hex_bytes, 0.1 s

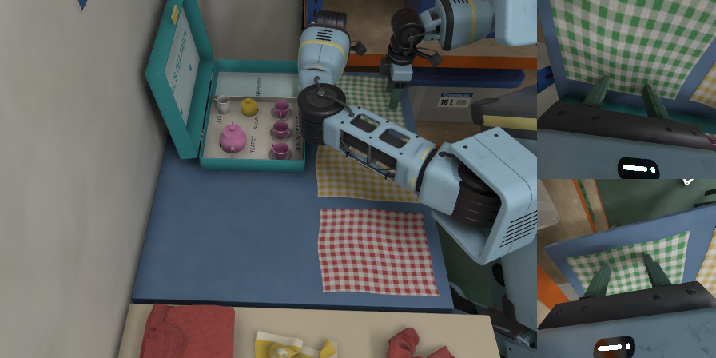R 328 925 1114, 0 100 0, -3 0 -100, 59. L 146 926 1123, -1 100 1, -5 1 -100, 59. Base. Camera 948, 0 75 66, 100 0 0

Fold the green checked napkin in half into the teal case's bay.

8007FD82A80080080076D8047FC82B7F28007F2775800800800
